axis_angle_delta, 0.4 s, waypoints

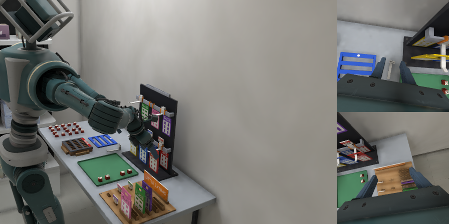R 396 -324 246, 52 1 -86, 0 -100 -1, 88. L 518 202 120, 50 -6 -86, -12 -99 0, 40. Base. Camera -289 -1354 866, 56 76 -34, 82 -57 7

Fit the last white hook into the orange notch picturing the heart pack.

right position: -3.4 -4.7 -7.8; rotation: -0.21 0.90 -0.39 1.3
left position: 0.5 -0.9 -6.5; rotation: 0.06 0.47 0.88 0.6
base: 0.0 0.0 0.0
